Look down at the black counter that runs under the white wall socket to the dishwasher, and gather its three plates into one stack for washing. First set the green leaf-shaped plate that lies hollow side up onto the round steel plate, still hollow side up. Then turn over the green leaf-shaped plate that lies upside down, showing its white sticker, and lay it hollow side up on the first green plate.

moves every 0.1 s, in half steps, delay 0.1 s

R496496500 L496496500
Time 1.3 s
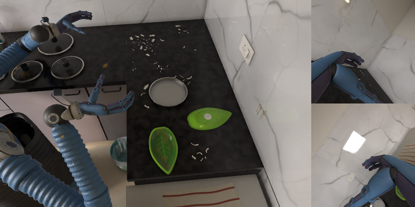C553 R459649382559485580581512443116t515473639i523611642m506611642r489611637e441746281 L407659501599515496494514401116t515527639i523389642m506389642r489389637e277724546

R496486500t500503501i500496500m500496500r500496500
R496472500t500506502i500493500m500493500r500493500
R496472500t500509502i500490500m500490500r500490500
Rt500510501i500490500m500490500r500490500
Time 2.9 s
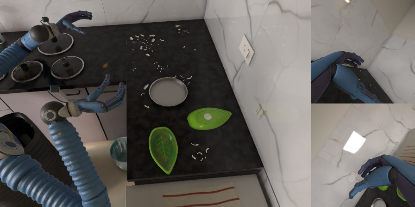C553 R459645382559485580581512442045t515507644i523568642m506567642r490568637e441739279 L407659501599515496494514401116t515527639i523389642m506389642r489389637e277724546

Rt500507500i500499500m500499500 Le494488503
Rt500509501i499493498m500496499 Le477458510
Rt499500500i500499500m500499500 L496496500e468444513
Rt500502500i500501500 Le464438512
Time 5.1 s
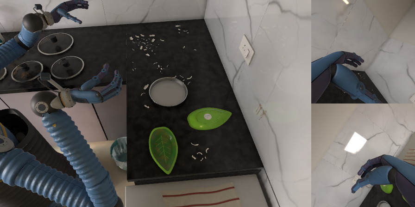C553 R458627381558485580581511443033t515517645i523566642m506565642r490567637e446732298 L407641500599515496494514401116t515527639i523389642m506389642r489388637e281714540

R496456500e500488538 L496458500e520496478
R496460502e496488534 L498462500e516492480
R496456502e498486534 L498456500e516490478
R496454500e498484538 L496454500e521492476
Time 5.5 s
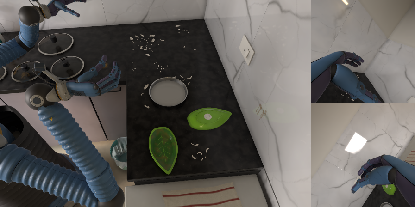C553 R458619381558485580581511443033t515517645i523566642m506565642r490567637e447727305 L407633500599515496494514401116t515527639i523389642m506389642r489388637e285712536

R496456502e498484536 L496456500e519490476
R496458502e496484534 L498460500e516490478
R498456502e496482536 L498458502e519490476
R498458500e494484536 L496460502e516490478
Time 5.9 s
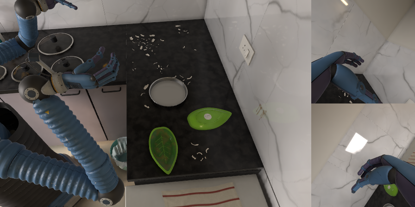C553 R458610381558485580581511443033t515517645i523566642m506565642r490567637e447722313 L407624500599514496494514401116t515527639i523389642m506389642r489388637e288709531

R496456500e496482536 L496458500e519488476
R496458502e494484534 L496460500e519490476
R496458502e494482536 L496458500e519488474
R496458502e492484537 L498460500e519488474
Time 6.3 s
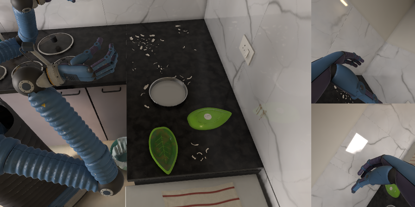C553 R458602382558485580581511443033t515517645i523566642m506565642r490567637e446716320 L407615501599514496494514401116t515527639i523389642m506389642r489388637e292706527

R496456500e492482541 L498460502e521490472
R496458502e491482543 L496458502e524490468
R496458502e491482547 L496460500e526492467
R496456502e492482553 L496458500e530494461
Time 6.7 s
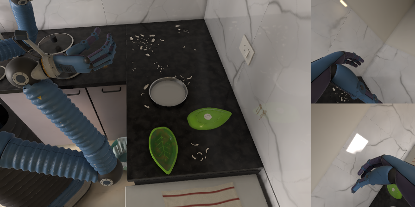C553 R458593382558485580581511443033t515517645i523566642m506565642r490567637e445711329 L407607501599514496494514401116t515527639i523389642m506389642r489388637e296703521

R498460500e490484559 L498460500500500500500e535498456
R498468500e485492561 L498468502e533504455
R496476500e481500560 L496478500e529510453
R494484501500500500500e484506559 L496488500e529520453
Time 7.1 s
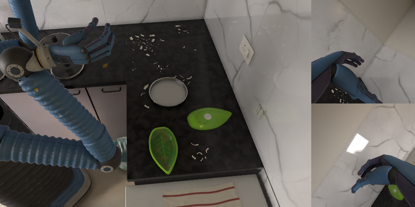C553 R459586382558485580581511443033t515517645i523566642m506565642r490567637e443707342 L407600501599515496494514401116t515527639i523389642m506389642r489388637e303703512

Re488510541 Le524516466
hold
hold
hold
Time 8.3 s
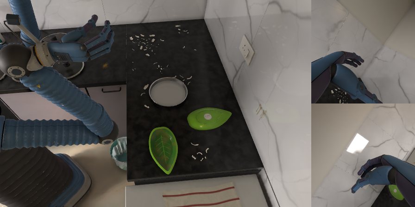C553 R459585382558485580581511443033t515517645i523566642m506565642r490567637e436708376 L407600501599515496494514401116t515527639i523389642m506389642r489388637e306705508

Re461492598
Re459488596
Re458486594
Re454482594
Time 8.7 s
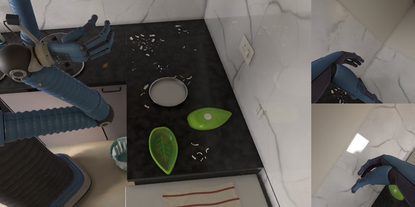C553 R459585382558485580581511443033t515517645i523566642m506565642r490567637e428703397 L407600501599515496494514401116t515527639i523389642m506389642r489388637e306705508

Re452476591
Re450472587
Re446470587
Re445464583
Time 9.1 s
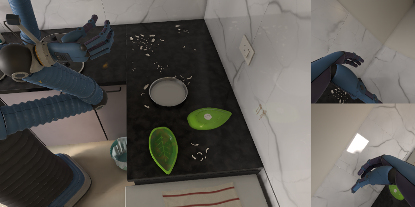C553 R459585382558485580581511443033t515517645i523566642m506565642r490567637e418696415 L407600501599515496494514401116t515527639i523389642m506389642r489388637e306705508

Re443460578
Re444460572
Re440454572
Re438452570
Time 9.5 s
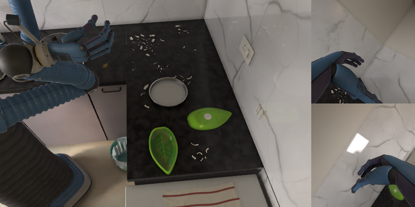C553 R459585382558485580581511443033t515517645i523566642m506565642r490567637e407685431 L407600501599515496494514401116t515527639i523389642m506389642r489388637e306705508

Re437448566
Re437448560
Re436444555
Re434442553
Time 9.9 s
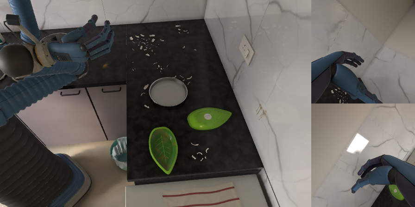C553 R459585382558485580581511443033t515517645i523566642m506565642r490567637e394671444 L407600501599515496494514401116t515527639i523389642m506389642r489388637e306705508

Re432438549
Re431434545
Re436438537
hold
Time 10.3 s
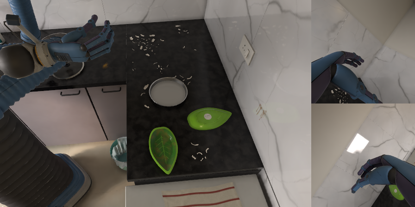C553 R459585382558485580581511443033t515517645i523566642m506565642r490567637e381656453 L407600501599515496494514401116t515527639i523389642m506389642r489388637e306705508

R496496498e483494508
hold
hold
hold
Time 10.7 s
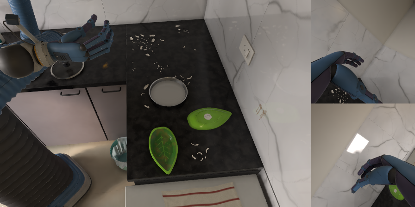C553 R458585382558485580581511443033t515517645i523566642m506565642r490567637e380654454 L407600501599515496494514401116t515527639i523389642m506389642r489388637e306705508

R498506498496500500500e509528493
R502518498490500499500e526556483
R508534497484500496500e548598465
R515550496480498496500e566634445
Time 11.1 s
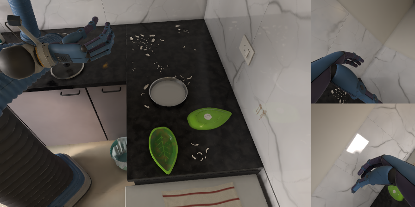C553 R459588382558489580581508442033t515517645i523566642m506565642r490567637e386664450 L407599501599515496494514401116t515527639i523389642m506389642r489388637e306705508

R523568494474498495500e577668416
R525578495469496493500e577690388
R525584495465496492500e560694372
R523582494465496492500e528660390
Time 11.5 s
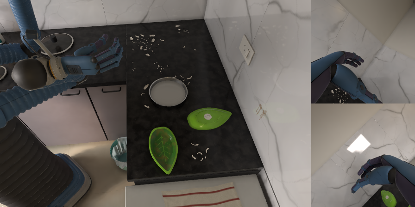C553 R464605382557503582582493443033t515517645i523566642m506565642r490567637e402701428 L407600501599515496494514401116t515527639i523389642m506389642r489388637e306705508

R521588496463494492500e497630417
R524600501457494491500
R530612501453496491500 L494496503
R534620500451496491500
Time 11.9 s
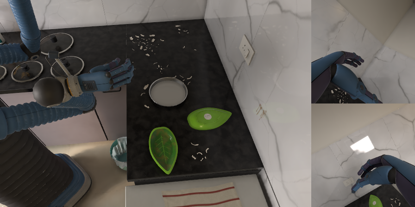C553 R470627381555525580583471451033t515517645i523566642m506565642r490567637e400728410 L407599501599515496494514401116t515527639i523389642m506389642r489388637e306705508

R534620498451496491500
R534620498453496489500
R532618499453496489500
R532618501451496491500
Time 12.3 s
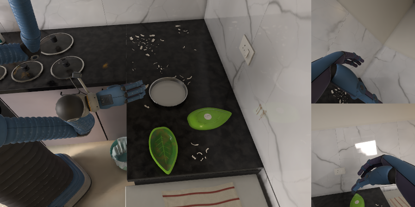C553 R479655380556547568581450468033t515517645i523566642m506565642r490567637e388753389 L407599501599515496494514401116t515527639i523389642m506389642r489388637e306705508

R532618503451496491500e428582402
R532622503451496491500e426572403
R532620503451496491500e428564402
R532622501451496491500e432554402
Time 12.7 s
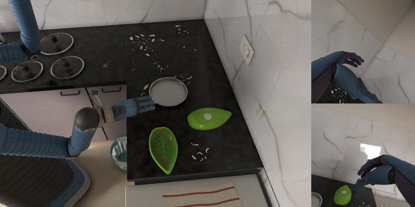C553 R486682380558565549577437491033t515517645i523566642m506565642r490567637e374768367 L407599501599515496494514401116t515527639i523389642m506389642r489388637e306705508

R532618501455496491500e442544387
R528608503461496492500e458536347
R524594501469496493500e475520324
R522580500479496494500e487504346
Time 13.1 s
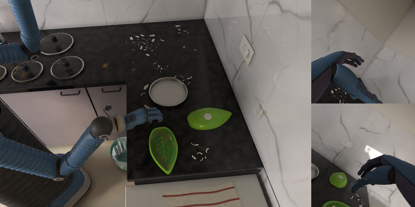C553 R494708379562573528573433515033t515517645i523566642m506565642r490567637e365776336 L407600501599515496494514401116t515527639i523389642m506389642r489388637e306705508

R520568500486498497500e486500406
R518564502492500499500e480504460
R516556502496500500500e477506485
R512546499e481504492
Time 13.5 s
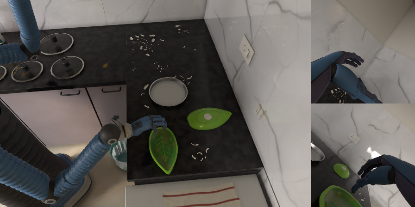C553 R499724379563575521571433522033t515517645i523566642m506565642r490567637e361776323 L407599501599515496494514401116t515527639i523389642m506389642r489388637e306705508

R508530499e488502497
R502512498e494502499
hold
hold
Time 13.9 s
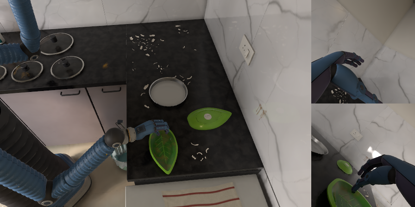C553 R500730379563575521571433522033t515517645i523566642m506565642r490567637e359777322 L407599501599515496494514401116t515527639i523389642m506389642r489388637e306705508

R498496500
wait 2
R500494500
hold
R498496500
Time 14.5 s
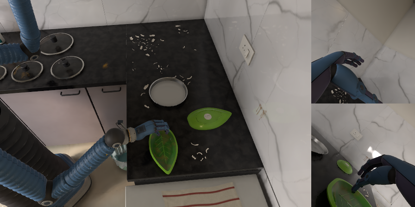C553 R501730379563575521571433522033t515517645i523566642m506565642r490567637e360776322 L407599501599515496494514401116t515527639i523389642m506389642r489388637e306705508

hold
hold
hold
R498500500
R498504498
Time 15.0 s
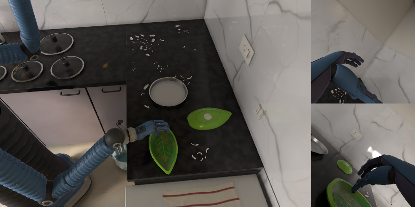C553 R501730379563575521571433522033t515517645i523566642m506565642r490567637e359777322 L407599501599515496494514401116t515527639i523389642m506389642r489388637e306705508

R498506498
R500506498
R500506498
R498506498
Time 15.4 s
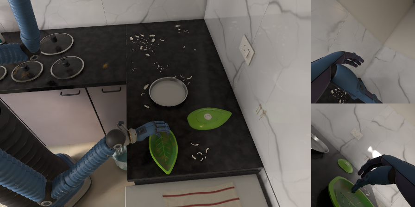C553 R501733379563575521571433522033t515517645i523566642m506565642r490567637e358777322 L407599501599515496494514401116t515527639i523389642m506389642r489388637e306705508

R498508498
R498508498
R498506498
R498506500
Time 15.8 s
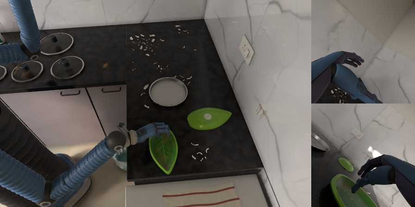C553 R502735378563575521571433522033t515517645i523566642m506565642r490567637e357777321 L407599501599515496494514401116t515527639i523389642m506389642r489388637e306705508

R498508500
R498508500
R498508500
R498506500
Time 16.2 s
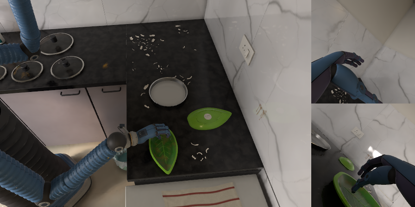C553 R502738378563575521571433522033t515517645i523566642m506565642r490567637e356777321 L407599501599515496494514401116t515527639i523389642m506389642r489388637e306705508

R498506500
R496506500
R496508500
R496508500
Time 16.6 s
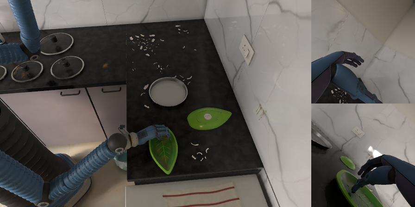C553 R502740378563575521571433522033t515517645i523566642m506565642r490567637e354778321 L407599501599515496494514401116t515527639i523389642m506389642r489388637e306705508

R498496500
hold
hold
hold
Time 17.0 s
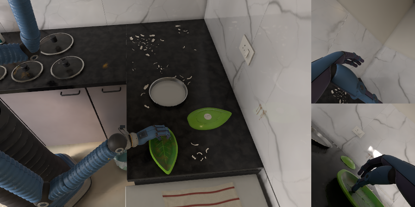C553 R502740378563575521571434522032t515518645i523566642m506565642r490567637e355778321 L407600501599515496494514401116t515527639i523389642m506389642r489388637e306705508

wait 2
R494494499t500499499
R482492500
R468490501498500498500t500499500e486500476
R454490499e479498453
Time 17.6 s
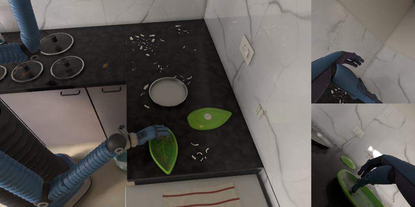C553 R500740378563575521571433522032t515519644i523566642m506565642r490567637e352778319 L407600501599515496494514401116t515527639i523389642m506389642r489388637e306705508

R444494496t500499500e469498454
R439496489e464496444
R435498483e460494439
R438496475t500499500
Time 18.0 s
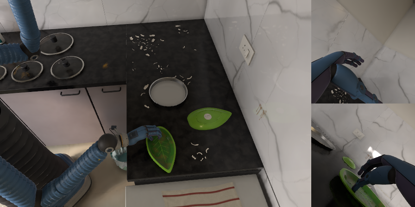C553 R488739376564574520571433523032t515518644i523566642m506565642r490567637e345777307 L407599501599515496494514401116t515527639i523389642m506389642r489388637e306705508

R441496467t500498500
R446496460
R451498454e455484437
R457498449e460478425
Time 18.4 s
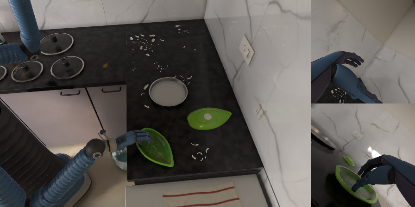C553 R476739369564574520571433523032t515518645i523566642m506565642r490567637e333776296 L407599501599515496494514401116t515527639i523389642m506389642r489388637e306705508

R464496444t500497499e461478433
R470498440e462478442
R474496439e464476444
R482498440e470474444
